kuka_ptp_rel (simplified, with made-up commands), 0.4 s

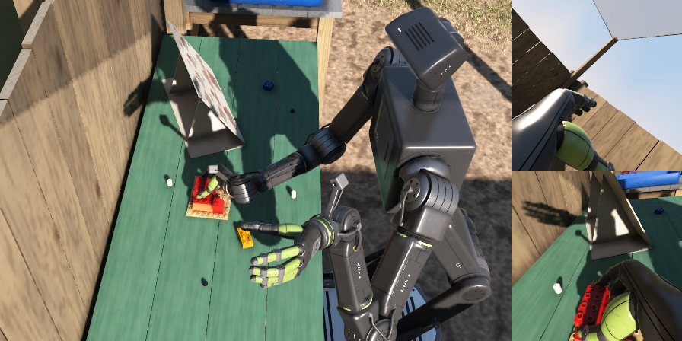R joints 25 0 -36 72 -41 -92 145, 566 -173 58, 68 -11 -72, -15 -99 1, 39, tips 15 9 125, 15 81 125, 6 45 63, -10 43 56, -22 42 50. L joints 29 42 14 138 -14 -76 105, 433 446 622, 98 9 16, 14 -92 -35, 96, tips 15 12 123, 21 -106 124, 4 -106 125, -13 -107 122, -28 -104 102. Torso joints 455. Base. Camera 457 1074 1512, -3 -67 -74, -100 3 2

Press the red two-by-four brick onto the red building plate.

R: PTP_REL {A1 0.09, A2 0.02, A3 0.15, A4 -1.31, A5 0.03, A6 1.06, A7 0.68}
R: GRIP(24.0)
